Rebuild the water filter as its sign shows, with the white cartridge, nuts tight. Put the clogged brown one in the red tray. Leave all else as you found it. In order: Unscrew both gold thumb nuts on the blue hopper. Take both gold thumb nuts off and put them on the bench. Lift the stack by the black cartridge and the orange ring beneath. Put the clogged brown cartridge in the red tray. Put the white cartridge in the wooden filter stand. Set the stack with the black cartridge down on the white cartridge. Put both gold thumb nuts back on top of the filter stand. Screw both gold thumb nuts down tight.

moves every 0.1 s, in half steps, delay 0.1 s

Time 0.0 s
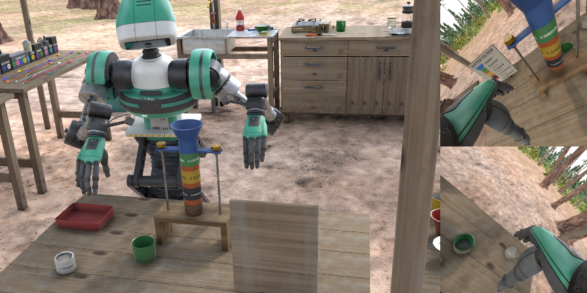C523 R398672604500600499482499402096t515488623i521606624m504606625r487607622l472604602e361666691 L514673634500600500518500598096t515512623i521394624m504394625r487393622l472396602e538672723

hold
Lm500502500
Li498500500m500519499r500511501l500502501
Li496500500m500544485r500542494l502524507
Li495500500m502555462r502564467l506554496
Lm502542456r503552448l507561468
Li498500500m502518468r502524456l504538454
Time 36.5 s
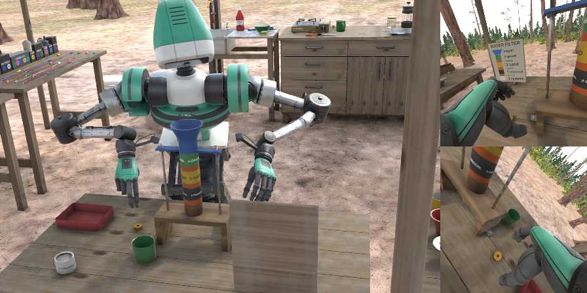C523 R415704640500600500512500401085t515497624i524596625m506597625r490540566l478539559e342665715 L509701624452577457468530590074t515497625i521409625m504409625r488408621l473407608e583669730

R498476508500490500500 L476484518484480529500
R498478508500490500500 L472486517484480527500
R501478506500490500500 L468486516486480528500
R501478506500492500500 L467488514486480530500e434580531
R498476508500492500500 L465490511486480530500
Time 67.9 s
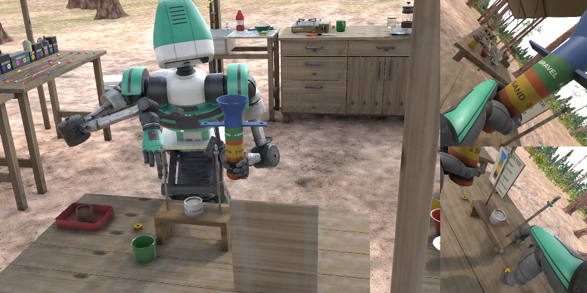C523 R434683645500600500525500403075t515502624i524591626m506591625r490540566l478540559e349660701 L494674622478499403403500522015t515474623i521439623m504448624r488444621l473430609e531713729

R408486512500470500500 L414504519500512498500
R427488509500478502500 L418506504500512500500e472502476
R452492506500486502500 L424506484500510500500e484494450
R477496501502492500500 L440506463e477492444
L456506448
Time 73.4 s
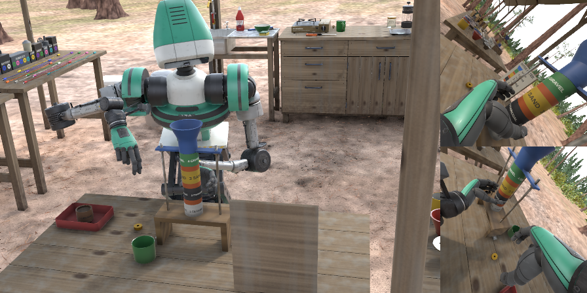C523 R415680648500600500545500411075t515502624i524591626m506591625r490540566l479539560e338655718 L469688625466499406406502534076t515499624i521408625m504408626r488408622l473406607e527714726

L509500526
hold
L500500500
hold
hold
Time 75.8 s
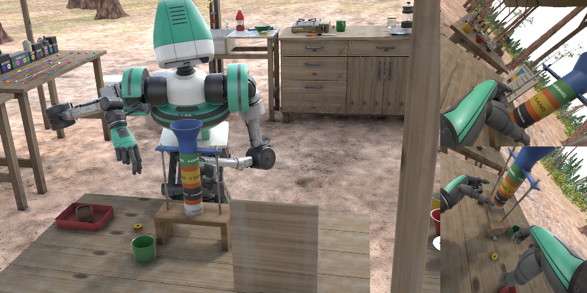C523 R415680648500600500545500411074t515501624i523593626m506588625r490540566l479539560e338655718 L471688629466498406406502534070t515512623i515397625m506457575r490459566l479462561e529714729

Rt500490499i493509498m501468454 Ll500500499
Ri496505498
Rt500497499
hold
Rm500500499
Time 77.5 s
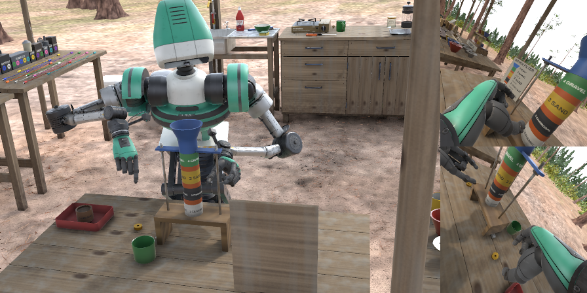C523 R415689645500600500534500406034t515512624i515580625m506543574r490540566l479539560e339658718 L487690629448532421423523560035t515487624i515419625m506456574r490460566l479461560e562698730

R501524494500508500500t500507500i500492499m500500499r500500499l500500499 L540504494515520475500t500493499i500509499r500500499l500500499
R499524494500508502500t500501500i500499500m501500500r499500500l500501500 L538506492515520475500t499505500i499495500m500500502r500500501l500500501e570412486
R499524494500510500500t500506500i500495500m500500499r500500499 L537510489516520473500m500500501
R500524492500510500500t500499500i500504500m500500501r500501500 L536510485516520473500
R500524492500510500500i500503500r500501500 L532510484516520473500
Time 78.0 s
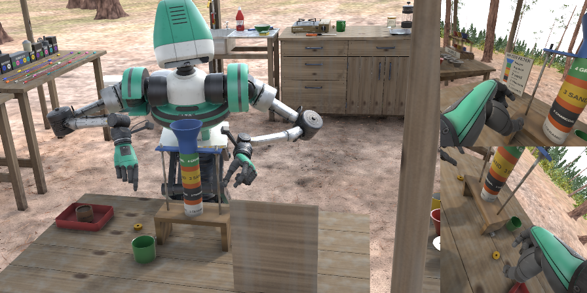C523 R415696643500600500526500403027t515517624i515575625m506543574r490540566l479540559e340660717 L498694628445555438444530577030t515484624i515422625m506457574r490460566l478461560e580675727

R501524494500510500500r500500501l500499500 L528512483514520472500
R501524494498510500500 L526514483514520472500
R501524494498508500500 L526516481516520473500
R499524494500508500500 L524516481516520473500
R499524494500510500500 L523518478515520475500
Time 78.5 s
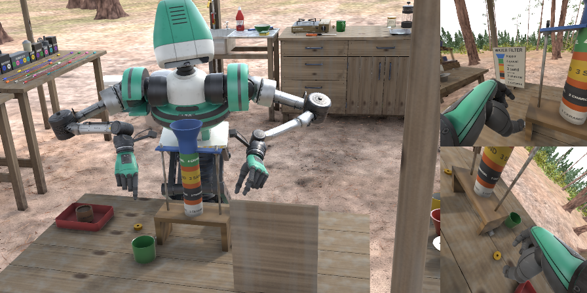C523 R415703641500600500518500402031t515515624i515578625m506543575r490540567l479539560e341664716 L506699623452576457468531590031t515485624i515421625m506457574r490460566l478461560e584661723

R501524494500510500500 L521520478515520475500
R501524494500510500500 L519522475516520473500
R500524492500510500500 L517522475514522472500
R500524492500508500500 L517524475514522472500
R501524494500508500500 L517524475516520473500
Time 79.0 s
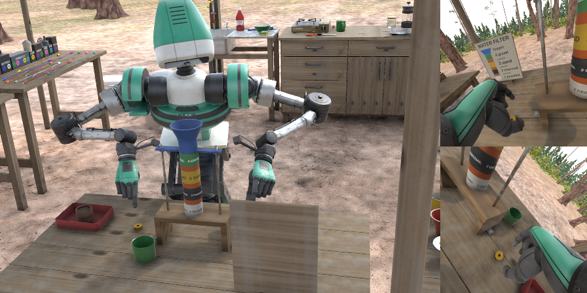C523 R415710639500600500508500400031t515515624i515578625m506543575r490540567l479539560e343667714 L512705617466591476493523597031t515485624i515421625m506457574r490460566l478461560e582662717

R501524494500510500500 L515524475516520473500
R501524494500510500500 L515524475514522472500
R499526494500510500500 L515526475514522472500
R499524494500510502500 L513526476514520472500
R501524494500508500500 L510526480513520474500
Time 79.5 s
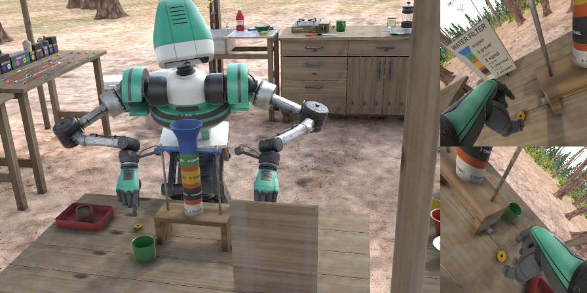C523 R415717638500600501499501400031t515515624i515578625m506543575r490540567l479539560e346671713 L517713611488599494517508598031t515485624i515421625m506457574r490460566l478461560e576668706

R502524492498508500500 L511536484510514482500
R499522494498510500500 L511544486504508489500
R501518496500508500500e506504493 L508540491
R501512496 L505530497
R500504498500502500500 L502516500500500500500
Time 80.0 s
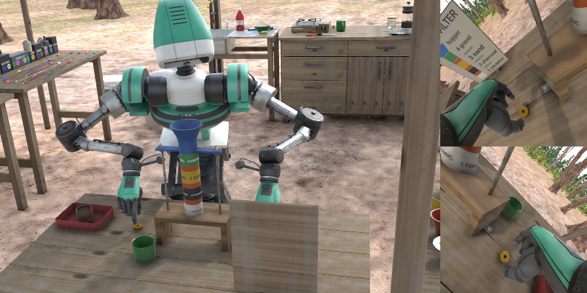C523 R415723636500600500492500400031t515515624i515578625m506543575r490540567l479539560e347673711 L520723607500600500526500596031t515485624i515421625m506457574r490460566l478461560e572672702

hold
hold
hold
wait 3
R498508502t500505500i500495500 L502510500t500494500i500504500
R497520504 L502522498
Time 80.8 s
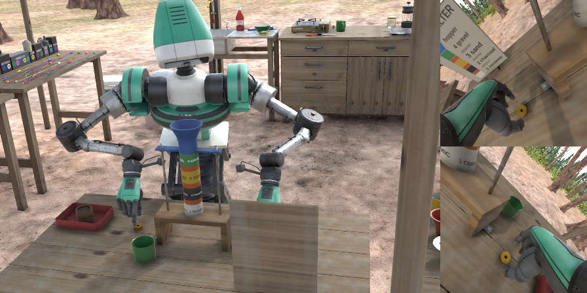C523 R415723636500600500491500400031t515515624i515578625m506543575r490540567l479539560e347673712 L520724607500600500526500596031t515485624i515422625m506457574r490460566l478461560e572672702

R498528502t500505500 L502530498i500504500
R500528500t500504500i500496500 L500530500t500496500i500504500
R500524500t500504500i500496500 L500524500t500497500
R500518502t500504500i500496500 L500518500t500497500i500503500
R500510502t500504500i500496500 L500510502t500497500i500503500
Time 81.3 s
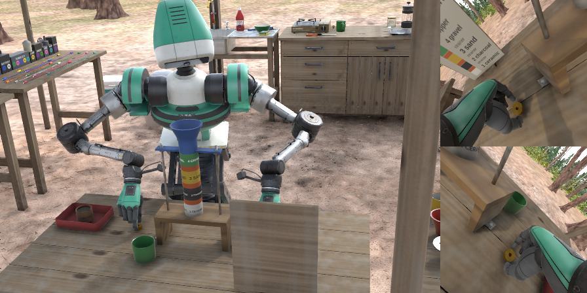C523 R415730636500600500491500400020t515522624i515571625m506543575r490540567l479539560e348676713 L520731607500600500526500596021t515477624i515427625m506457574r490460566l478461560e571674703

R500504500t500504500i500496500 L500504502t500497500i500503500
Rt500504500i500496500 L500500500t500497500i500503500
Rt500504500i500496500 Lt500496500i500503500
Rt500504500i499500500 Li500503500
Rt500503499i500496499m500500499r500500499 Lt500496500i500503500
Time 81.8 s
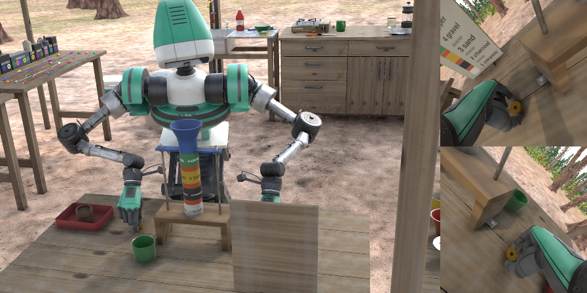C523 R415731636500600500491500400014t515527625i515567626m506543575r490540567l479539560e348676713 L520733607500600500526500596014t515473624i515431625m506457574r490460566l478461560e571675703

Rt501509497i501489497m500500497r500500497l500501498 Lt500501500i500503500
R500500500t501515495i502483495l501500497 Lt500495499i500504499l501500499
Rt501516495m500500497r500500497l501501497 Lt501489497i501510498m500500497r500500497l501500498
Ri502484495m500500497r500500497l501501497 Lt502482495i502515496l501500497
Ri503484495m500500497r500500497 Lt502484495m500500497r500500497
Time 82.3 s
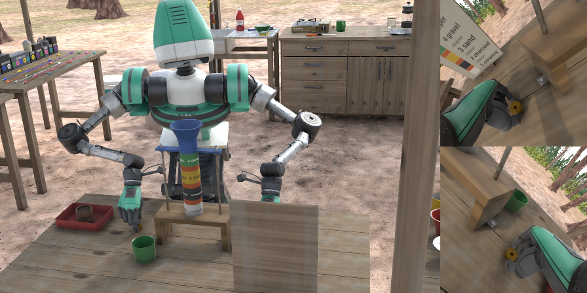C523 R415731636500600500491500400011t515528624i515566625m506543571r490540563l479539557e348676713 L520733607500600500526500596012t515471624i515433625m506457573r490460564l479461558e571675703

Rm500500497r500500497l500500498 Lt501483495i502516495m500500497r500500497l501500498
Rm500500497r500500497l500500498 Lm500500497r500500497l500500498
Lm500500497l500500498
Rm500500497r500501497l500501498 Lm500500497r500500497l500500498
hold
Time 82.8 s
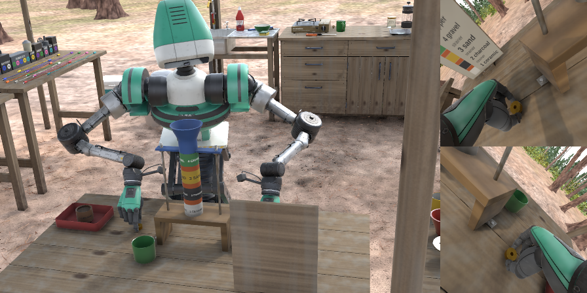C523 R415731636500600500491500400011t515528624i516566625m506544567r490540559l479540553e348676713 L520733607500600500526500596011t514471624i515433625m506456568r490460560l479460555e571675703

R502500498t502516496m500500497l500501498 Lt502484495m500500497r500499497l500499498
Rm500501498r499501499
R500498500
Lm500499498r499499499l500499498
R500494500m500501499r500501499 L500494500
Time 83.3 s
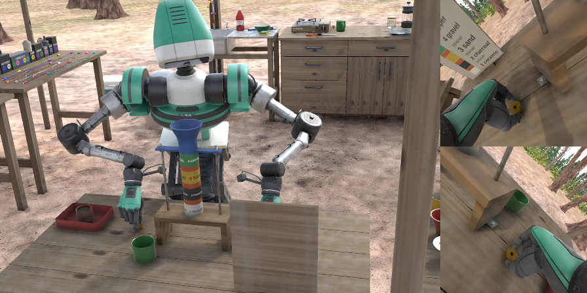C523 R415731636500600500491500400012t515528624i516566625m506544564r490542557l478541551e348676713 L520733607500600500526500596011t514471624i515433625m506456564r490459557l478459552e571675703

R500486500 L500486500
R500472500 L500474502m500499499r500498499e507486497
R500458502 L500462502e509482498
R502438500500498500500 L498444502e509480496
R505414497500496500500 L494424501500504500500
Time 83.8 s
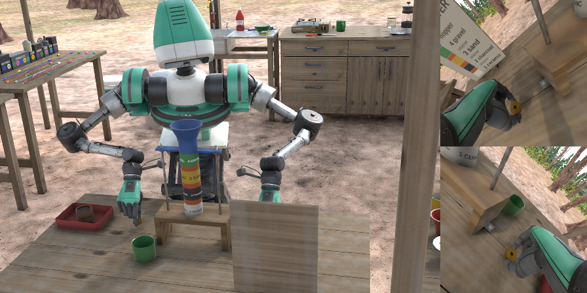C523 R415722636500600500492500400012t515528624i516566625m506545563r490542556l478541551e347673712 L520724607500600500526500596012t514471624i515433625m506455562r490457556l478459551e572671702

R509402498500496500500e498468479 L491410502500508500500
R509398496500496500500e501464476 L491406502500508500500
R509398496500494500500 L491406502500508500500
R511398498 L489406502500508500500
R509398496502496500500 L489406502502510500500
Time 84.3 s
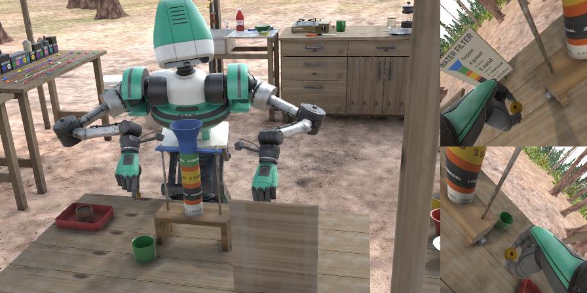C523 R418695635500600500496500400012t515528624i516566625m506545563r490542556l478541551e348665705 L518699607500600499533500594012t514471624i515433625m506455562r490457556l478459551e573664699

R509398496500494500500 L489406502502510500500
R509400496500494500500 L491406502500508500500
R509400496500496500500e517460465 L491406502500508500500
R509398496500496500500 L489406502500508500500
R509398496500494500500 L489406502500508500500
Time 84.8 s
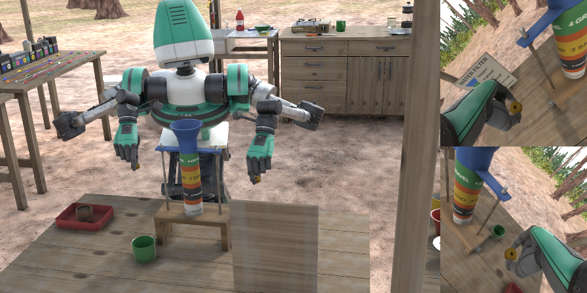C523 R420667633500600500501500400012t515528624i516566625m506545563r490542556l478541551e352656696 L515674607500600500541500591012t514471624i515433625m506455562r490457556l478459551e570659693

R511398494500494500500 L489406502500510500500
R516400493500494500500e527440467 L491408502502508500500
R525410489500490500500e526432473 L487408503502508500500e476460467
R534426483500484500500e534446472 L477408503500510500500
R544448476500476500500e541466472 L461420502498504500500
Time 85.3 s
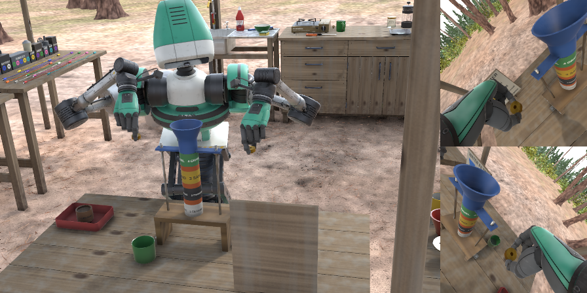C523 R426642631500600500510500400012t515528624i516566625m506545563r490542556l478541551e360641688 L511649608500600500548500588012t514471624i515433625m506455562r490457556l478459551e564649683

R553472472500470500500 L438440502500490500500
R558490467498466500500 L422464502500480500500
R562500466498464500500 L412488502500474500500
R557510469500468500500 L418506502500476500500
R546516477500476498500 L436516503498484500500
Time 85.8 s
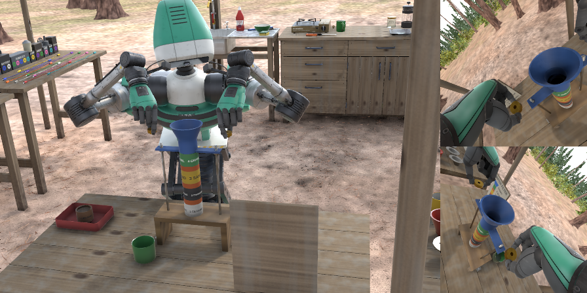C523 R441639622499600500539501408012t515528624i516566625m506545563r490542556l478541551e372639680 L491641608501600501533499594012t514471624i515433625m506455562r490457556l478459551e551644674

R529518486498486498500 L463518503498490502500
R513516495498494500500 L485516501500496502500
R504510501 L498510502
hold
hold
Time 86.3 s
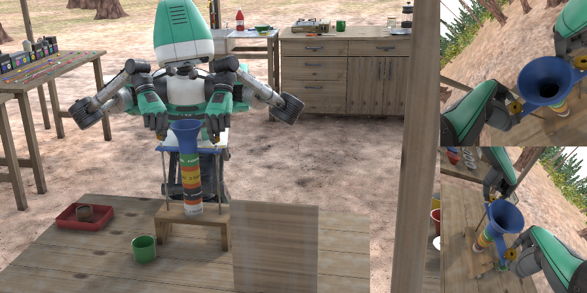C523 R445643620499600500545500411012t515528624i516566625m506545563r490542556l478541551e374641679 L486645609500600500529500596012t514471624i515433625m506455562r490457556l478459551e549645673

hold
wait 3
Rt503516495r500501499
hold
hold
R498502498 L500500500
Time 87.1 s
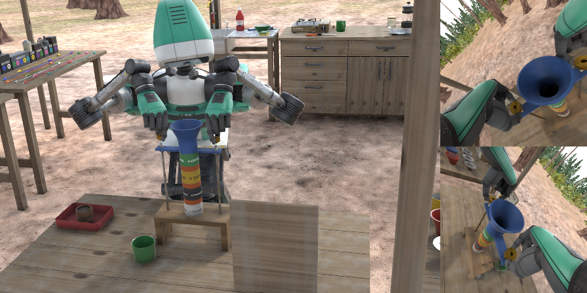C523 R445643620500600500545500411012t516528624i516566625m506545563r490543556l478541551e374641679 L486645609500600500529500596012t514471624i515433625m506455562r490457556l478459551e549645673

R497504493 L500502500
R497504495 L500506500
R498506500 L500506500
R500506502 L502506500
R500504502 L502504500
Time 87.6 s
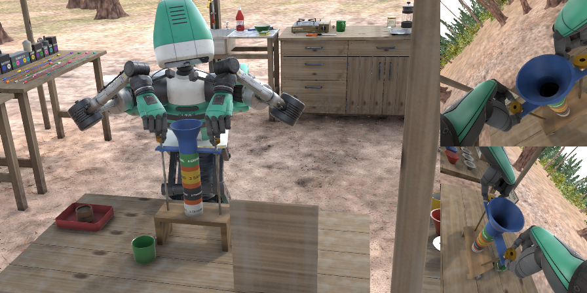C523 R445645619500600500545500411012t516528624i516566625m506545563r490543556l478541551e373642680 L486646608500600500529500596012t514471624i515433625m506455562r490457556l478459551e550646673

R500504500 L500504502
R500506500 L500506502
R500508500500508500500 L500508500500508500500
R500508502500516500500 L500508500500516500500
R500508502500526500500 L500508500500526500500
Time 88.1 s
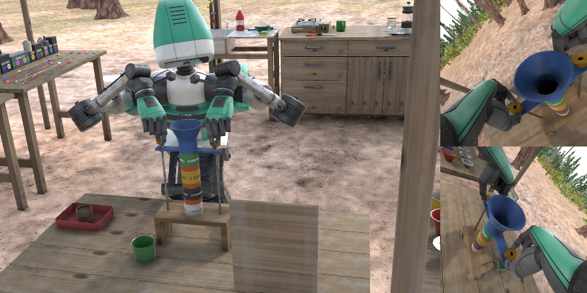C523 R445647619500600500540500408012t516528624i516566625m506545563r490543556l478541551e373643680 L486648608500600500535500594012t514471624i515433625m506455562r490457556l478459551e551648674

R500508500500534500500 L500508502500534500500
R502504500500536500500 L500504500500536500500
R500502500500534500500 L500502500500534500500
R500500500500522500500 L500502500500522500500
R500500500
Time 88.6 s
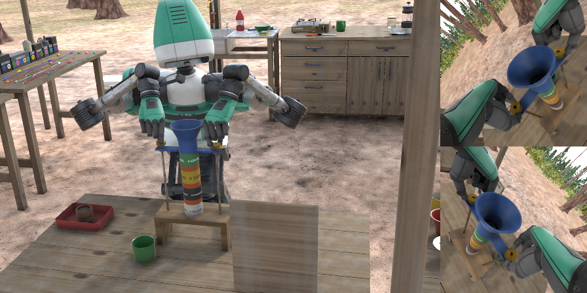C523 R445648619500600500512500401012t515528624i516565625m506545563r490543556l478541551e375641679 L487649608500600500560500580012t515471624i515433625m506455562r490457556l478459551e551649675

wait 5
Rt501509498i501492498 L500500502t501492498i502508498
Rt500501500i500499500 L500498502t500499500i500501500
R500498500t500499500i500501500 Lt500501500i500499500
Rt500499500i500502500 L498498500t500502500i500499500
R500500502494500499500t500498500i500502500 L500500500495500503500t500502500i500499500
R499502504486500499500t500498500i500503500e480504508 L502502502488500508500t500503500i500498500
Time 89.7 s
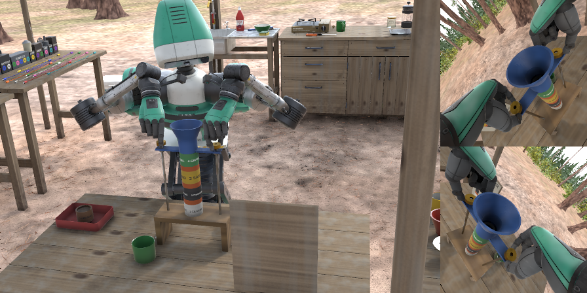C523 R445648619500600499512499401016t515525624i516567625m506545563r490543556l478541551e375642679 L486649608499600499560501580016t515473624i515431625m506455562r490457556l478459551e552650675

R499506506476500497500t501491500i500508500m500499504r500499504l500500502 L503504505481500514500t500510500i500492500m500501504r500502503l500500502e538522526
R500508508468500496500t500492500m500498507l500499503 L503508505476500519500i500493500m500502507r500503504l500501503
R500510510464502495500i499506500m500498507r500498507l501498506 L505510505471500521500m500501508r500502506l501502506
R500508510466500495500m500500507 L505510507471500521500m500501507
R499508506472500496500m500500505r500500504l500500503 L503508505478500516500m500500505l500500503
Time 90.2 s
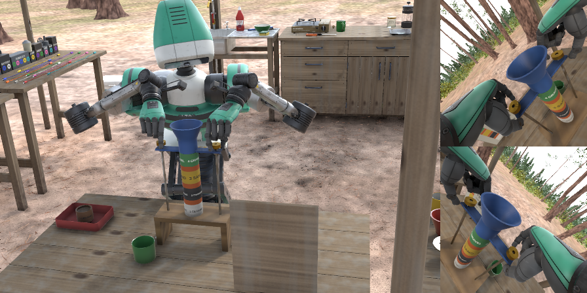C523 R445650620503596474511474404027t515517624i515576625m506543570r490541561l479540556e368646682 L487651609485597479558526577028t515483624i515424625m506456570r490460561l478460555e561656682

R499506504482500498500r500500502l500500502 L502504502485500511500r500500502l500500502
R500504502492500498500r500500502l500500502 L500502500r500500502l500500502
R497500504 L499502504r500500502l501501502
R480500518r500500502 L496502528r500500502
R463500533r500499501 L498500551r500500502
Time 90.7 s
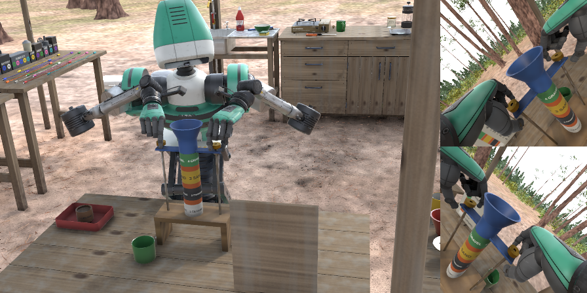C523 R443651622505593463511463408028t515517624i515577625m506543574r490541565l478539559e362649686 L487652611478593470556537574029t515483624i515424625m506457574r490460565l479461559e567661689

R467498540e464496527 L504498550
R490498541 L517498536
R516498532 L534498515i500505500
R536500522 L544498493500500500500
R546498505 L542500472i499502500
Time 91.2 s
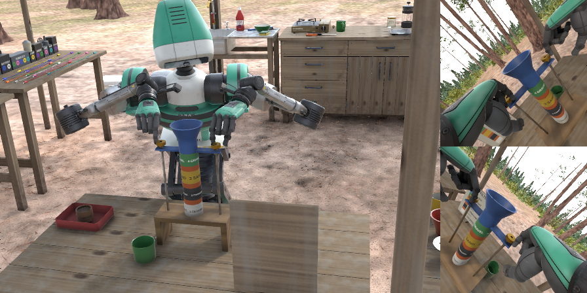C523 R442651631505593463511463408028t515517624i514575625m506543574r490540566l478539559e359649688 L491651619478593470556537574027t515483624i517427625m506457574r490460566l479461559e573659696

R549500490 L535502458
R534500474i501504501 L511502457i498494500
R511502466i501506501 L487502465i498492501
R482502468i500502500 L466502485i500497500
R462502476 L458502508
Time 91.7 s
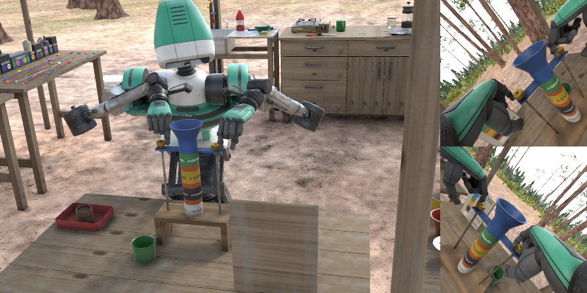C523 R449651626505593463512463408028t515517624i516576625m506543574r490540566l478539559e366648684 L494652610478593470556537574029t515483624i514423625m506457574r490460566l479461559e571660693

R453500492 L460500526
R449498508i498497500 L467498540i502504500
R464496527i498494500e469496524 L487496544i502508500
R486496538i499493500 L513494537i502510500
R516496532i500498500 L535496517i501507500
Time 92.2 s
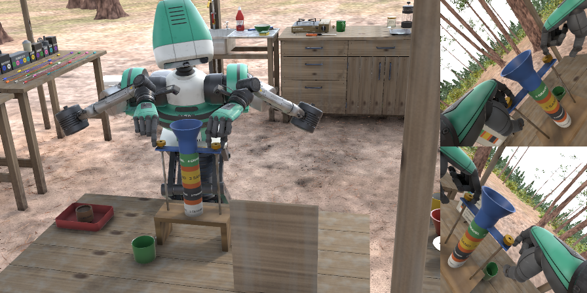C523 R438651628505593463511462408028t515517624i514577625m506543574r490540566l478539559e357649690 L487652618478593470556537574029t515483624i515423625m506457574r490460566l479461559e570660694

R537500520 L544500493
R544500505 L538502473i499499500
R549500492i501503500 L528502461
R534502474i501505500 L510502459i498493500
R512502464 L487502465i498491500
